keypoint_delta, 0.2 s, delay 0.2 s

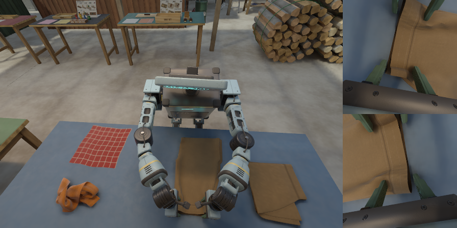R 1 913 212, 30 95 3, -6 5 -100, 61. L 131 905 203, -28 96 5, 8 -3 100, 61. Base. Camera 1736, -3 72 69, 100 4 0

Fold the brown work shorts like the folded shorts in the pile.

R502505500 L498505500 B500500500
